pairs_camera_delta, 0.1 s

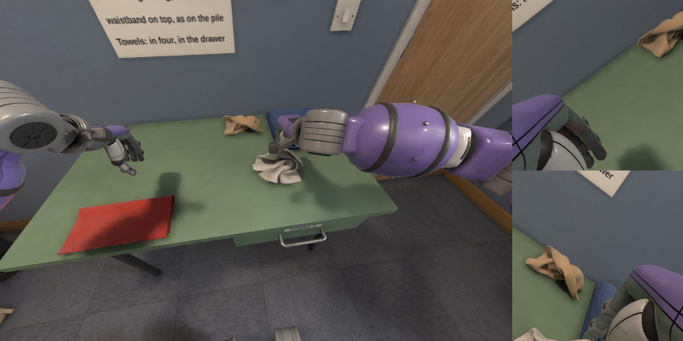R 75 -76 509, -4 41 91, -15 -90 40, 0, tips 15 39 125, 21 52 126, 4 48 126, -13 47 121. L -308 -18 432, 0 66 75, 15 75 -65, 32, tips 15 -23 124, 21 -70 125, 4 -71 125, -12 -71 122. Base. Head -9 49. Camera 1246, 0 -66 -75

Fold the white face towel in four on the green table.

R: position x=-3 y=-12 z=-16 rotation rx=-1.5 ry=+0.0 rz=+0.0 thumb thumb_x=+2 thumb_y=+21 thumb_z=-8 index index_x=-1 index_y=-12 index_z=-5 middle middle_x=+1 middle_y=-7 middle_z=-4 ring ring_x=+0 ring_y=+0 ring_z=+0 | L: grip=-1 thumb thumb_x=+0 thumb_y=+0 thumb_z=+0 index index_x=+0 index_y=+0 index_z=-1 middle middle_x=+0 middle_y=+0 middle_z=+0 ring ring_x=+0 ring_y=-1 ring_z=+0 | base forward=+0 left=+0 turn_left=+0.0
